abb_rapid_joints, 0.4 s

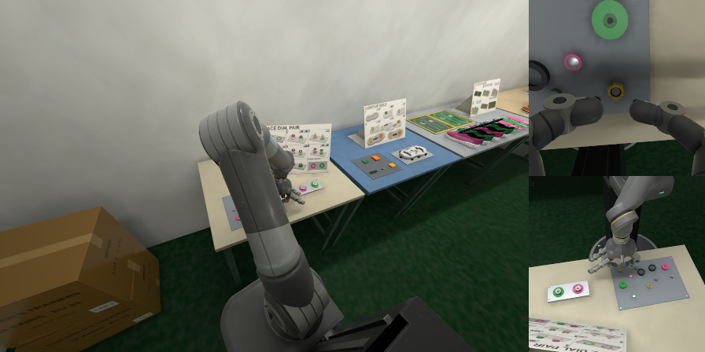R joints -10 34 -47 121 26 48 32, 450 -230 46, 0 0 -100, -31 -95 0, 23, tips 0 -25 158, 30 122 159, 0 22 160, -30 122 159. Torso joints 724. Camera 11 114 777, 62 -37 -70, -52 -86 0
MoveAbsJ [-9.7,33.6,-47.4,121.2,25.9,47.8,32.4], vmax, fine, tool0;
g_MoveTo 23.0;
Set_thumb [0.0,-24.5,158.0];
Set_index [30.3,122.5,159.0];
Set_middle [0.0,21.8,160.3];
Set_ring [-30.3,122.4,159.1];
Set_torso [724.3];

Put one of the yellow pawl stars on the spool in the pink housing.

MoveAbsJ [-8.9,34.3,-46.7,121.1,26.7,47.2,31.9], vmax, fine, tool0;
g_MoveTo 23.1;
Set_thumb [0.0,-24.7,158.1];
Set_index [30.3,125.0,156.5];
Set_middle [0.0,21.9,160.2];
Set_ring [-30.3,125.7,155.8];
